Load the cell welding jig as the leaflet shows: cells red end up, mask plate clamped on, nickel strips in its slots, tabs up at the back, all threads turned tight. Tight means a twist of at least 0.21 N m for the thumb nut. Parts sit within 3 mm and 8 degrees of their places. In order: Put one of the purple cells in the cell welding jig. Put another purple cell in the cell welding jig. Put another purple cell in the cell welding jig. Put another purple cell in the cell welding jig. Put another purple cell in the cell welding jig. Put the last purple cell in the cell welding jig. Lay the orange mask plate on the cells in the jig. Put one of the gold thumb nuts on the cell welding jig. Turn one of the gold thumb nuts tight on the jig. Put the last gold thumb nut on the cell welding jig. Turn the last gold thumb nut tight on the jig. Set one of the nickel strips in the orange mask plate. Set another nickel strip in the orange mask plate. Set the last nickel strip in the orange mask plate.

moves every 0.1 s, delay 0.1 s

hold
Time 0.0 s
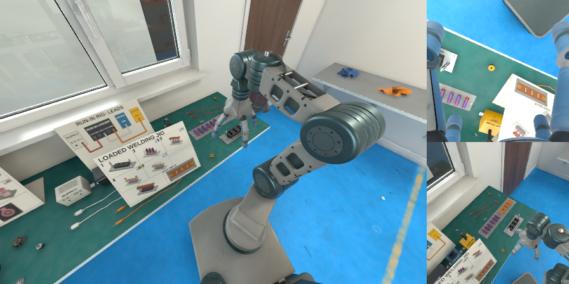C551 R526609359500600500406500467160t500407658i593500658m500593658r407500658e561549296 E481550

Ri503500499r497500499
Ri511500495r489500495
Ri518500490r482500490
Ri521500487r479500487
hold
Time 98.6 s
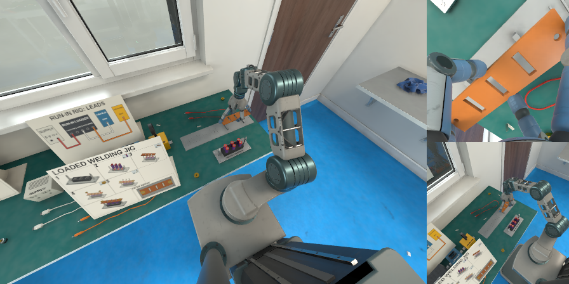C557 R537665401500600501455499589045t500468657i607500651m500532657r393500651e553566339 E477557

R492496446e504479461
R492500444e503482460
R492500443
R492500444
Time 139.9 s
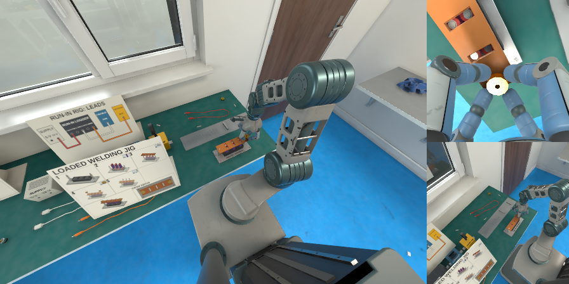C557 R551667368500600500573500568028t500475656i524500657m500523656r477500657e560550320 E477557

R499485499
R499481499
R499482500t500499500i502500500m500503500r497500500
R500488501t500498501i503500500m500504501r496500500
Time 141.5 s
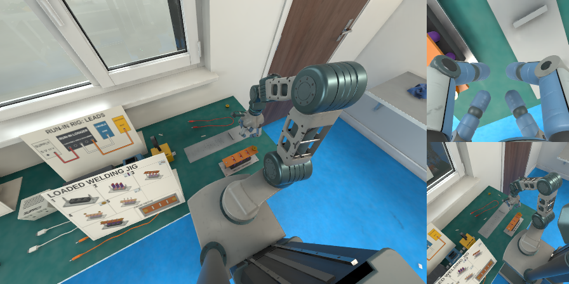C558 R551659368500600499573500568035t500473657i527500658m500527658r473500657e561548313 E477557

hold
hold
hold
hold
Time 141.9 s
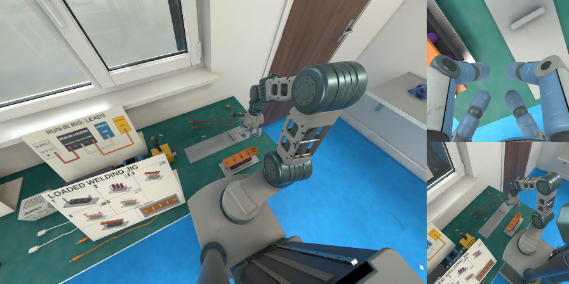C558 R550659368500600500573500568035t500473657i527500658m500527658r473500657e561548314 E477557

R497503512500498500500t500498501i502500500m500502500r498500501
R493506527500495500500
R489509542500492500500t500498500
R488511550500491500500
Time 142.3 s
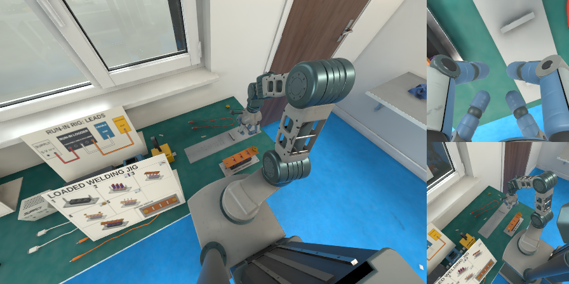C557 R548661378500600499569501573038t500471658i529500658m500529658r471500658e558550324 E477557

R487512553501491500500
R486512554501490500500
R486511554501490500500
R486512555501490500500
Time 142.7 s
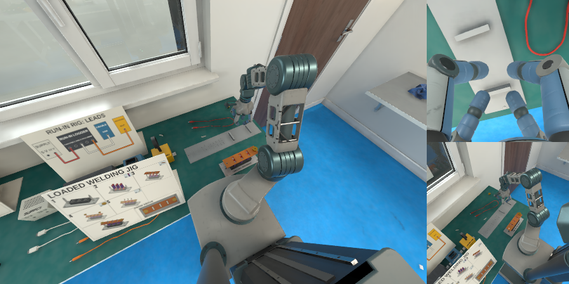C557 R542666401500600499557501582039t500471657i529500658m500529658r471500658e552559344 E477557

R486512555501490500500
R486512554501490500500e487532539
R486512554501490500500e486535538
R487512555502490500500e484537538
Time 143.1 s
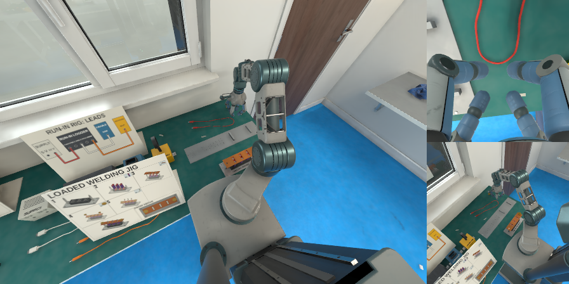C557 R537672424500600498545502589039t500471657i529500658m500529658r471500658e545572362 E477557

R486512555502490500500e483541537
R486511553501490500500e481546535
R489509544501492500500e482544530
R491508533502494499500e484537520
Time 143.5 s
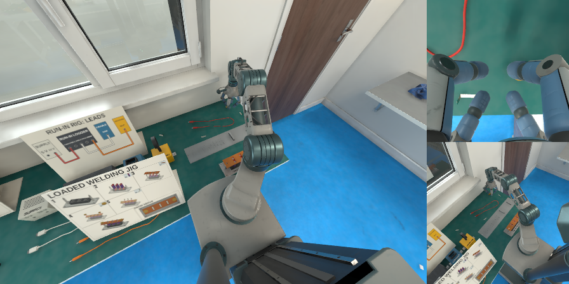C558 R531676445499600498532502595039t500471657i529500658m500529658r471500658e538591377 E477557

R495504518502497499500
hold
hold
hold
